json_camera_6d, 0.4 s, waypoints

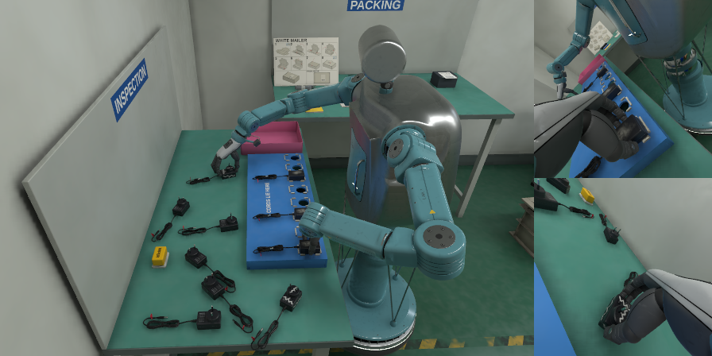R -161 -28 1464, 0 82 57, -92 22 -32, 54, tips 15 11 125, 21 80 125, 4 81 125. L 130 201 1077, -1 82 58, 4 58 -82, 33, tips 15 -22 124, 22 -70 125, 3 -71 125. Base. Camera 838, 0 -82 -57
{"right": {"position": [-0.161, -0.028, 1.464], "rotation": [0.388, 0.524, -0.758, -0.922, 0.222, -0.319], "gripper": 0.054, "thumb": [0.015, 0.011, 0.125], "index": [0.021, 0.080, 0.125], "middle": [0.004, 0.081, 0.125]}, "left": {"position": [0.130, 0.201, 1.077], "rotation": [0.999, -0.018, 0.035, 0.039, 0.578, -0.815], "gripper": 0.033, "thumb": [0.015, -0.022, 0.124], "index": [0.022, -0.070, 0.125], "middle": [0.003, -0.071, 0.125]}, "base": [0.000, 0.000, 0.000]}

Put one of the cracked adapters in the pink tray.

{"right": {"position": [-0.160, -0.079, 1.433], "rotation": [0.388, 0.524, -0.758, -0.922, 0.221, -0.319], "gripper": 0.039, "thumb": [0.017, 0.042, 0.118], "index": [0.020, 0.060, 0.121], "middle": [0.004, 0.069, 0.123]}, "left": {"position": [0.130, 0.200, 1.077], "rotation": [0.999, -0.018, 0.035, 0.039, 0.579, -0.814], "gripper": 0.034, "thumb": [0.015, -0.021, 0.124], "index": [0.022, -0.071, 0.125], "middle": [0.003, -0.072, 0.125]}, "base": [0.000, 0.000, 0.000]}
